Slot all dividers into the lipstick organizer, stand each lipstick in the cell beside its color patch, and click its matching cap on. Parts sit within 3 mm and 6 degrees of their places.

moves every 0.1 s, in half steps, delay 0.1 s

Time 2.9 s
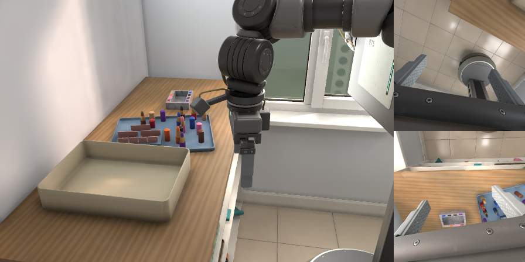C527 R550587615500600500500500400110e612509628 L519599401500600500500500600110e579523385

hold
R500496500 L500496500
R500484500e500486500 L500484500e500486500
R500470500e500468500 L500468500e500468500
R500454500e500454500 L500454500e500454500
R503444501e501450497 L502446499e501450502
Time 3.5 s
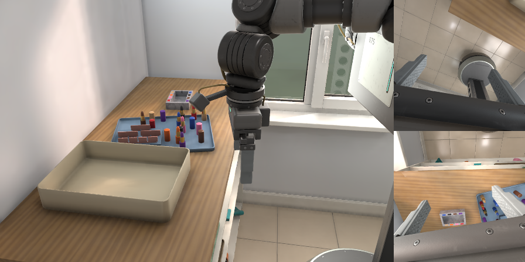C527 R550583615500600500500500400110e612503628 L519595401500600500500500600110e579517386

R502444499e503450496 L502444499e502450504
R502452499e501454497 L500450500e501454502
R500456500e500456500 L500456500e500456500
R500456500e500456500 L500458500e500456500
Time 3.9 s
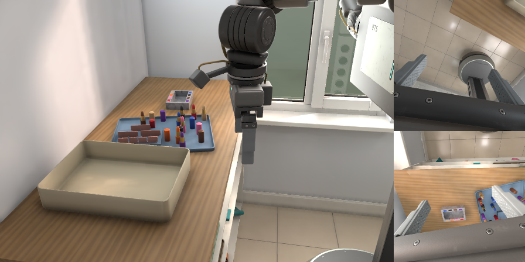C527 R550572615500600500500500400110e612494627 L519584401500600500500500600110e579508386

R500458500e500456500 L500458500e500456500
R500456500e500456500 L500454500e500456500
R500456500e498456501 L501456502e500456500
R500456500e498456501 L500456500e500456500
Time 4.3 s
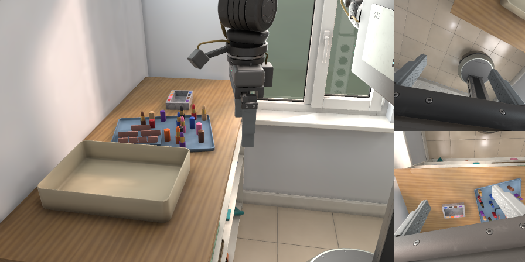C527 R550563615500600500500500400110e612485627 L519576401500600500500500600110e579499386

R500458500e499456503 L500458500e499456498
R500468500e498462505 L500468500e497462495
R500482500e498476505 L500482500e498476496
hold
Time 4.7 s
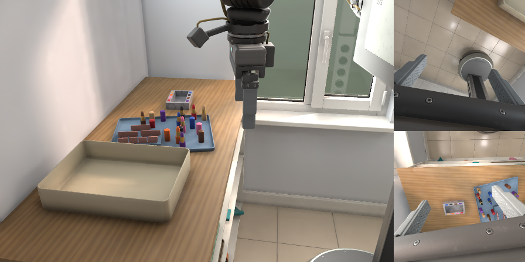C527 R550556615500600500500500400110e612478628 L519568401500600500500500600110e578492385

hold
hold
hold
hold
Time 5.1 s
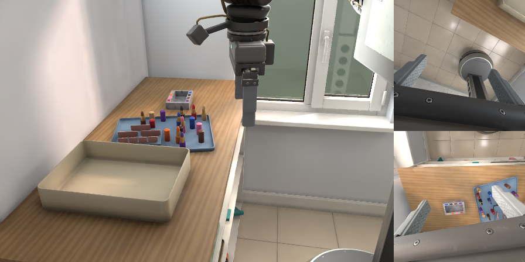C527 R550556615500600500500500400110e612478628 L519568401500600500500500600110e578492385

B501500502
B506500511
L500500500 B515500526
L498502496 B524501542
R488502493 B532502556
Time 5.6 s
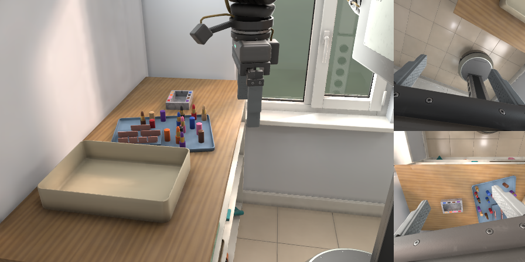C527 R543556611499600500505500400110e598478625 L521567396500600500495500600110e581492380

L493506490 B538502567
B541503570
R500498496 B542503574
B541503572
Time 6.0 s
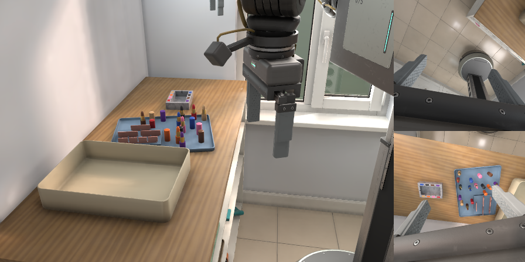C527 R506556584500600500524500403110e558478608 L527568368500600500476500597110e591492365

B537502564
B531502553
R504498503 B523501540
R505498506 L503496505 B514501525
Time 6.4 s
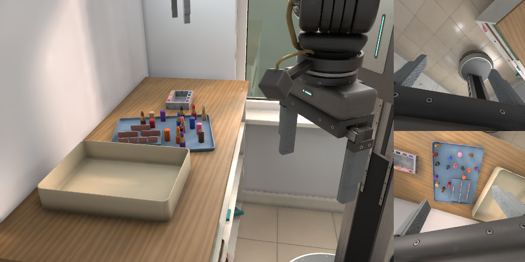C527 R480556554500600500540500409110e529478589 L538568346500600500459500591110e600492355

L504496507
R508498512 L504494509
R507498510
hold
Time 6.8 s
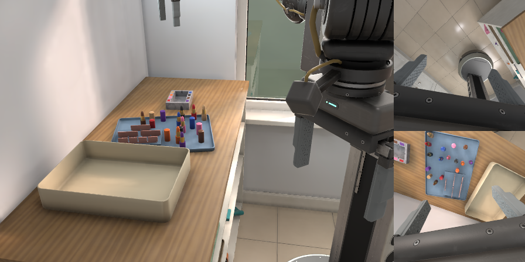C527 R477556550500600500543500410110e527478588 L540568343500600500457500590110e600492354

L496502497
hold
hold
hold
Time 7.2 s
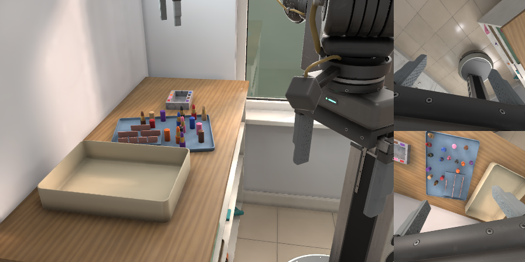C527 R476556550500600500543500410110e527478588 L539568343500600500457500590110e600492354

hold
hold
hold
R506516513500502500460
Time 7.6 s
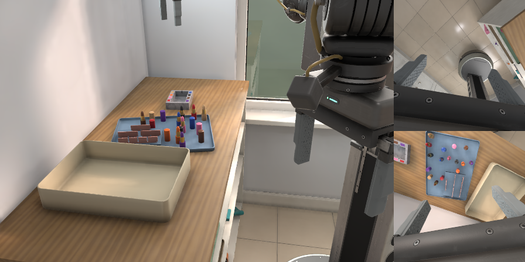C527 R477556550500600500543500410110e527478588 L540568343500600500457500590110e600492354

R516536532500502500460
R527560556500504500460e517526554
R535572572500506500460e524534562
R539580579500506500460
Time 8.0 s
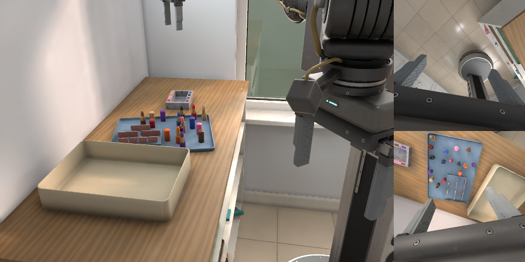C527 R480564557500600500541500409076e530483597 L539568343500600500457500590110e600492354

R538582577500506500460e525554573
R537582575500506500460e529548564
R536580574500506500473e531552563
R537582575500506500500
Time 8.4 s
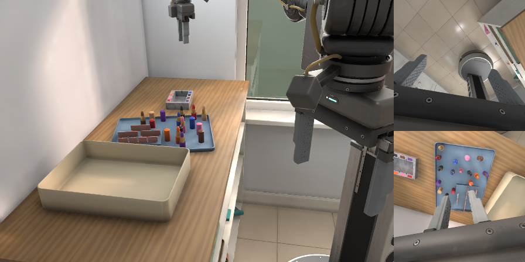C527 R488580573500600500537500407018e535494611 L539568343500600500457500590110e600492354

R539582579502506499500e533584571
R539582579502506499500
R538582577502506499500
R537582575503506501500
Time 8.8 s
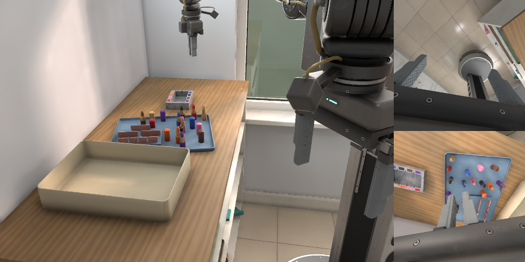C527 R495597588500600499533499406013e542509624 L539568343500600500457500590110e600492354

R538580577503506501500
R539578575501506502500
R538580577500508500500
R539582579500508500500
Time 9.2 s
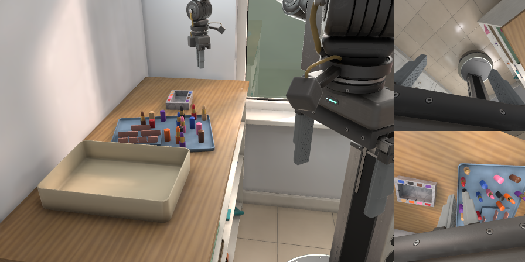C527 R503615605500600500529500404013e549512628 L540568343500600500457500590110e600492354

R536582578502506499500
R528584566501506502500
R512580543501506502500
R478554491500506500500
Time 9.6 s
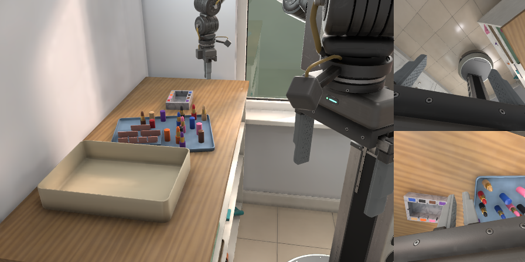C527 R508630617500600500525500403013e549517630 L540568343500600500457500590110e600492354

R447526441502506499500
R425506410500506500500
R424502404500506500500
R424500404500506500500
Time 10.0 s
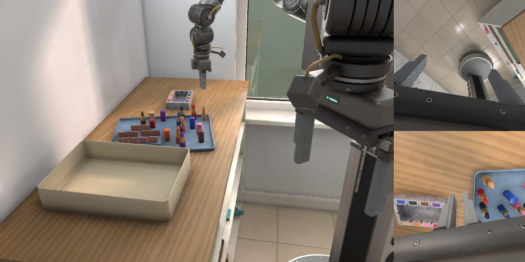C527 R498635606500600500521500402013e540531629 L539568343500600500457500590110e600492354

R429498410502506499500
R442498426
R452500439501504502500
R460502451501504502500e461548470
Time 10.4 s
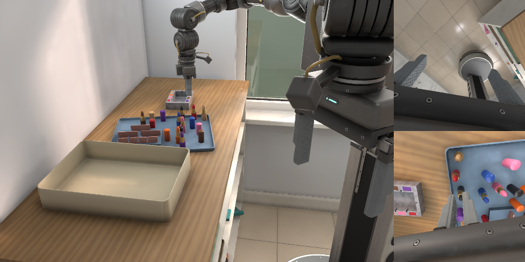C527 R485635590500600500518500402013e530550623 L539568343500600500457500590110e600492354

R462502450500504500500e454528465
R457500445e447510459
R452500439500504500500e441502453
R445498433e434500443
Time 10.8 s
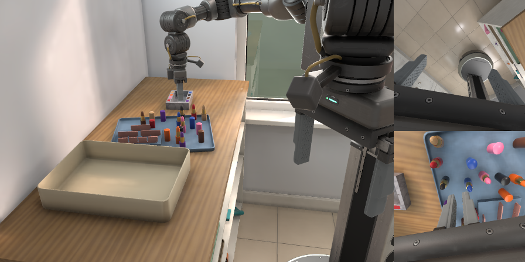C527 R477636579500600500516500401013e520554615 L540568343500600500457500590110e600492354

R438498424500506500500e429498432
R431500414500506500500e425496421
R427500406501506502500e422488409
R425500406501506502500e426478403
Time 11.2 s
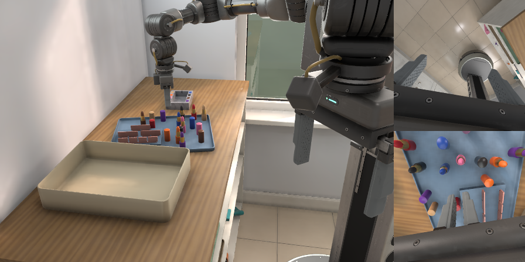C527 R464635564500600500512500401013e505553600 L540568343500600500457500590110e600492354

R427498406501506502500e433474399
R430498412500506500500e443470397
R442498428500506500500e455472408
R456500446501506502500e466474426
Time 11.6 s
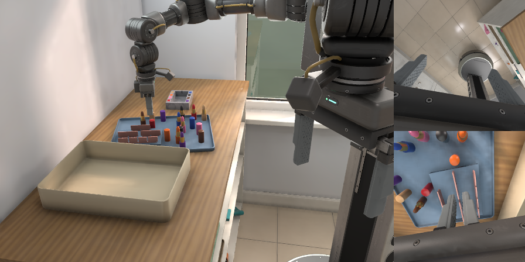C527 R450635546501600500507500400013e493547580 L539568343500600500457500590110e600492354

R472500465e480480450
R483498479
hold
hold
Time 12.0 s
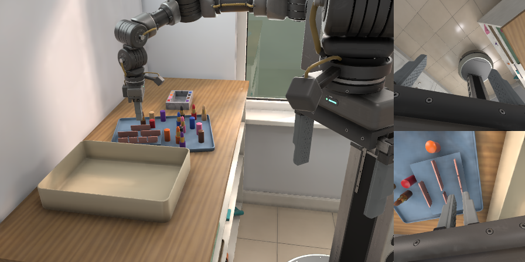C527 R445635539500600501505501400013e490545573 L539568343500600500457500590110e600492354

hold
hold
R498542501500502500500
R499582503
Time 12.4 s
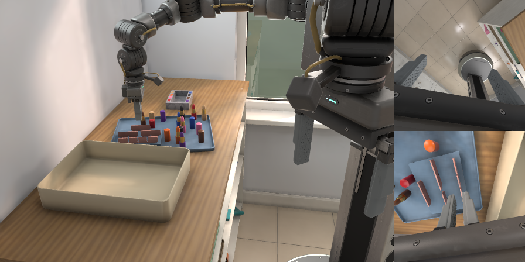C527 R445636539500600500505500400013e490546572 L539568343500600500457500590110e600492354

R500610504
R498604501
R500578500
R500542500498500501500
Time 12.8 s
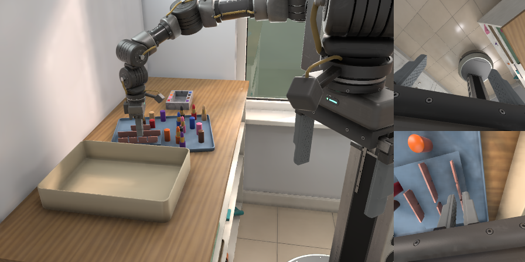C527 R444656539500600501504501400013e490558567 L539568343500600500457500590110e600492354

R500514500
hold
hold
hold
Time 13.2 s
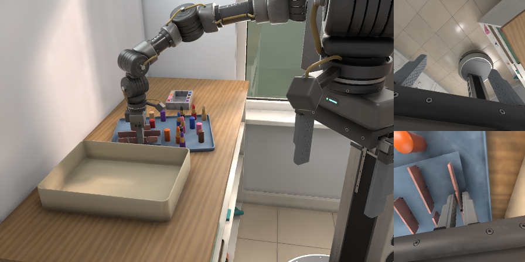C527 R445659539500600500504500400013e490560567 L540568343500600500457500590110e600492354

hold
R500500500500500500487
hold
hold
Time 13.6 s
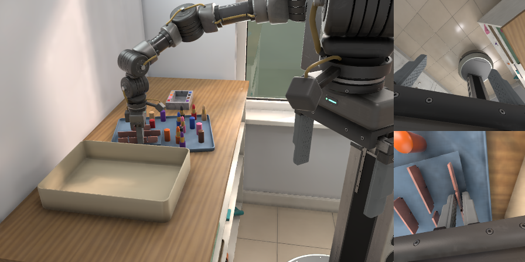C527 R444659539500600500504500400009e490560567 L539568343500600500457500590110e600492354

hold
R500492500
R500480500e498480505
R500458500
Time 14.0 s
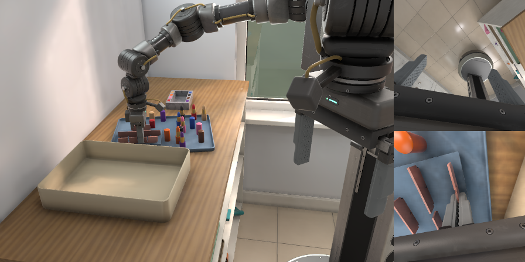C527 R444658539500600500504500400002e490558567 L539568343500600500457500590110e600492354

R501434502
R501410502
R502396499
R506404517502496499500
